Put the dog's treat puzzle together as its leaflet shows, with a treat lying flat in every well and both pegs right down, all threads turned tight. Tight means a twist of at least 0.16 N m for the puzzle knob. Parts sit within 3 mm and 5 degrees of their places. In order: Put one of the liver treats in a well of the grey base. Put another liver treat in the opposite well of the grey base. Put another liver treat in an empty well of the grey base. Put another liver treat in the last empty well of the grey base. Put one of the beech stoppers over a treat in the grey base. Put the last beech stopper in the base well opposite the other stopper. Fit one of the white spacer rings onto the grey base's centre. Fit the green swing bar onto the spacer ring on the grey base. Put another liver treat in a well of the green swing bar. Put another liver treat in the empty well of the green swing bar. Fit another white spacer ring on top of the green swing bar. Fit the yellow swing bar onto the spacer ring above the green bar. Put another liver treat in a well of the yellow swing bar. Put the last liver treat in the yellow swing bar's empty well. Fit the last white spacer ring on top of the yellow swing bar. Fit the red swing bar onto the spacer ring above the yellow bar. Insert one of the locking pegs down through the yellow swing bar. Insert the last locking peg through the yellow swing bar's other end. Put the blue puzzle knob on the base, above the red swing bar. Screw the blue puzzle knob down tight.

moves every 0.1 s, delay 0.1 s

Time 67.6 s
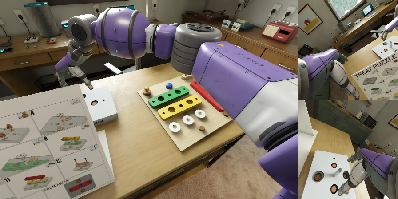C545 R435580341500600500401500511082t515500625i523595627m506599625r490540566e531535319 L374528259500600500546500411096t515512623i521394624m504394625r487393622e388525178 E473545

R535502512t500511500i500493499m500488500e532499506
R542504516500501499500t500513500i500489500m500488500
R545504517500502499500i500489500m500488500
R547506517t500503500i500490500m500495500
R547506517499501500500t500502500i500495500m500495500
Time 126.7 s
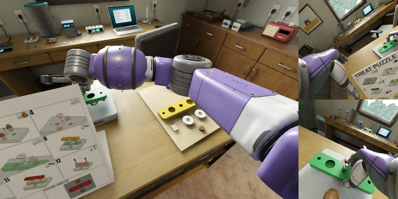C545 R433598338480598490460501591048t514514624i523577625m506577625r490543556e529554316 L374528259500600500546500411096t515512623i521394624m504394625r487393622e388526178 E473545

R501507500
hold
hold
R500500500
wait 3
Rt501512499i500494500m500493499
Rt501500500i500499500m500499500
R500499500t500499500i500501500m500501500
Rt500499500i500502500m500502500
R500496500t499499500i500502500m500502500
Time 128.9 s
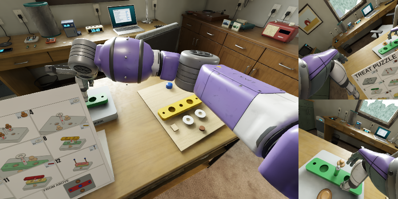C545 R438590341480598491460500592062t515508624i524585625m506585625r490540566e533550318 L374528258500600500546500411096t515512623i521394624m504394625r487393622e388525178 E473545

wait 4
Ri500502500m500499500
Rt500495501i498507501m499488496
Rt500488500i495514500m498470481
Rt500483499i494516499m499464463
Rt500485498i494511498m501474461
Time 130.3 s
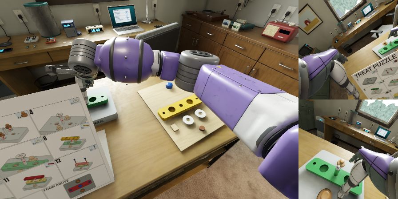C545 R437590341480598491460501592069t515488623i515602625m506543575r490540566e533550318 L374528258500600500546500411096t515512623i521394624m504394625r487393622e388525178 E473545

R502492501500500499500t500511501i500489500e501493501
R507485503501501499500t500513501e505488503
R515479505501501499500t500511499i500495498
R527477509500501499500t500511493i500494490
R538479513500501498500t500513485i500489483
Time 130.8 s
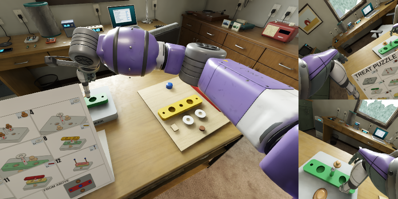C545 R444581343481598492461500592045t515505623i515588623m506543574r490540566e539545320 L374528258500600500546500411096t515512623i521394624m504394625r487393622e388525178 E473545

R546484516501502498500t501511484i501489484
R550489517501502498500t501509489i501490491e544493501
R552492518500501498500t500504495i500497498e544491499
R552495518500501498500i500496500
R553498518501502498500i500499500
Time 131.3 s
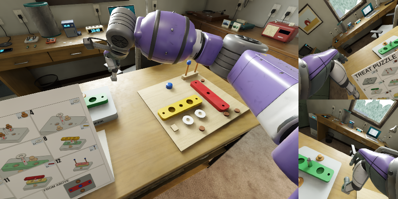C545 R474575353485599494464500593025t516518606i516573608m506543574r490540566e562541319 L374528258500600500546500411096t515512623i521394624m504394625r487393622e388525178 E473545

R552499518501502497500t501504499i501496498m500500499r500500499
R552499518t500502500i500499500m501500500r500499500
R552500518500502498500t500501500i500498500r500499500e539495486
R552501518500502498500t500505499i500494499m500500498r500500498e536494485
R551500517501501498500t500499500i500499500m499500500r500501500e532496484
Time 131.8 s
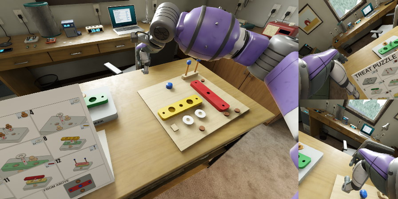C545 R503575363488599496467500594018t516523606i517568607m506543573r490540565e583540312 L374528258500600500546500411096t515512623i521394624m504394625r487393622e388525178 E473545

R552500518501502497500t501501500i500502500m500500501e532496482
R552499518i499504501
R551500518500502498500r500500501
R552500518500502498500
R552500518501502498500
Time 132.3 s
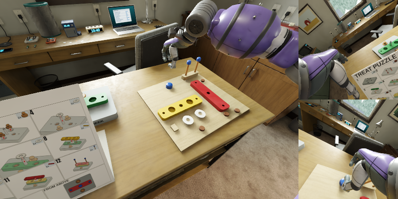C545 R528575372492600497470500595020t517522606i517572608m507543574r490541566e598538303 L374528258500600500546500411096t515512623i521394624m504394625r487393622e388525178 E473545

R553500518501502498500
R551500517501501498500
R553500518501502497500
R551500518
R549500517500502498500
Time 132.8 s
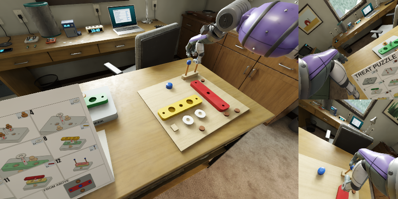C545 R557575382495600499473500596020t517522606i517572608m507543574r490541566e606537296 L374528258500600500546500411096t515512623i521394624m504394625r487393622e388525178 E473545

R545502515500502498500
R538504513501501498500
R530512510501501498500
R522524508501502498500
R515538506
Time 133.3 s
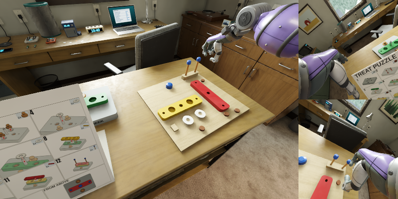C545 R577583389499600499475500597020t517522606i517572608m507543574r490541566e607538295 L374528258500600500546500411096t515512623i521394624m504394625r487393622e388525178 E473545

R510547504501501498500e500505500
R506548502
R503541500
R501533499
R500522500
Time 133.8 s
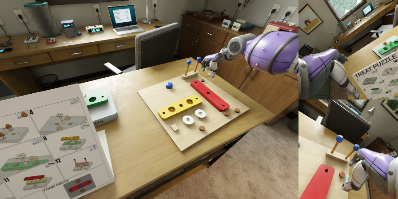C545 R580604389500600500476500597020t517522606i517572608m507543574r490541566e606542295 L374528258500600500546500411096t515512623i521394624m504394625r487393622e388525178 E473545

R500512500
hold
hold
R500500500
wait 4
R498504501
R497508502
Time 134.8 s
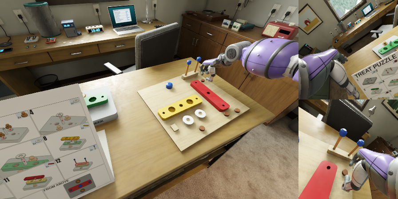C545 R579608389500600500476500597020t517522606i517572608m507543574r490541566e605543296 L374528258500600500546500411096t515512623i521394624m504394625r487393622e388525178 E473545

R498511501
R499511501500501500500
R499509501
R500507500
hold
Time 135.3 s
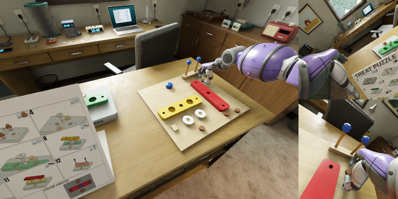C545 R579612390500600500477500597020t517522606i517572608m507543574r490541566e604545297 L374528258500600500546500411096t515512623i521394624m504394625r487393622e388525178 E473545

R500501500
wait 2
Rt500505500i500495500
hold
Ri500495500
Ri500495500
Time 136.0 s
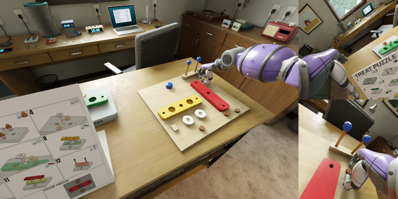C545 R579613390500600500477500597014t517526606i517568608m507543574r490541566e604545297 L374528258500600500546500411096t515512623i521394624m504394625r487393622e388525178 E473545

Ri500495500
Rt501501500i501495500
Rt501503500i501495500
Rt500504500i500495500
Rt500501500i500499499
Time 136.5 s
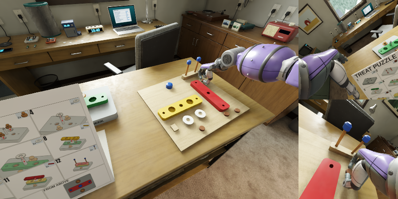C545 R579613390500600500477500597009t518529606i518561608m507543574r490541566e604545297 L374528258500600500546500411096t515512623i521394624m504394625r487393622e388525178 E473545

Rt500502499i501497498m500500499r500500499
Rt500503498i501496497m500500497r500500497
hold
Rm500500497r500500497
Rm500500497r500500497
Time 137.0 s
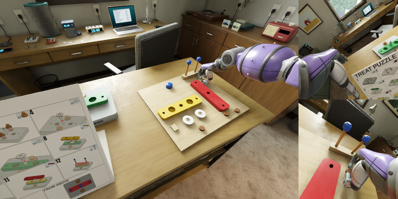C545 R579613390500600500477500597008t518530606i518562608m507543572r490541563e604545297 L374528258500600500546500411096t515512623i521394624m504394625r487393622e388525178 E473545

Rm500500497
Rm500500497r500500497
hold
R500499500m500500497r500501497
R500497500
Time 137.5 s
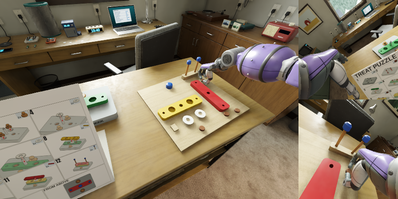C545 R579612390500600500477500597008t518530607i518562608m507544567r490541559e604545297 L374528258500600500546500411096t515512623i521394624m504394625r487393622e388525178 E473545

R500493500
R500489500m500501498r500501499
R500482500
R499472500
R498461499500498500500
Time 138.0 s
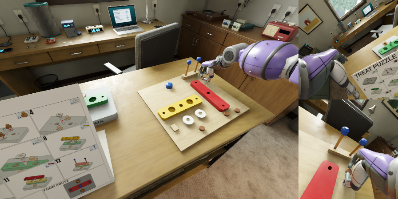C545 R579604390500600500477500597008t518530607i518562608m507545564r490542557e605542296 L374528258500600500546500411096t515512623i521394624m504394625r487393622e388525178 E473545

R496453498499496500500
R492452497499495500500
R487457496500494500500
R483468494500494500500
R477481492500495500500
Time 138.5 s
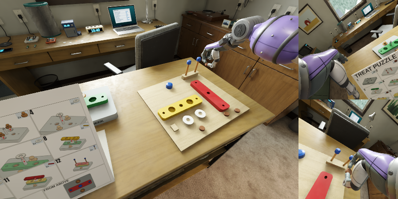C545 R573581388500600500468500595008t518530607i518562608m507545564r490542557e606538295 L374528258500600500546500411096t515512623i521394624m504394625r487393622e388525178 E473545

R468493489499495500500
R460500486499494500500e498498502
R453503484500493500500
R450502483500492500500
R448503481499492501500
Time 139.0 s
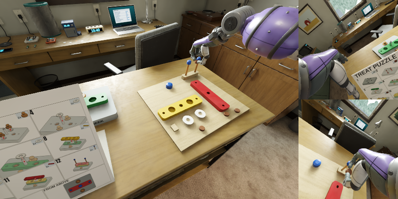C545 R554580381501600500458500591008t518530607i518562608m507545564r490542557e604538297 L374528259500600500546500411096t515512623i521394624m504394625r487393622e388525178 E473545

R449503482500492501500
R448503482500492500500
R448503481499492500500e482503515
R448503481500493501500e481502515
R448503482500493501500e478504516
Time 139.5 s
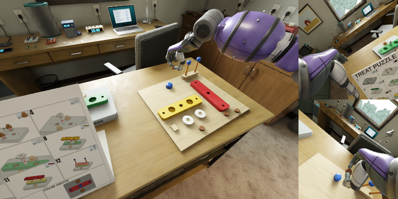C545 R525582371500600500445501584008t518530607i518562608m507545564r490542557e596540305 L374528259500600500546500411096t515512623i521394624m504394625r487393622e388526178 E473545

R448503482500492500500e473505518
R449503482500492500500e472504517
R447503481500492500500
R448502481500492500500
R449503481500492500500
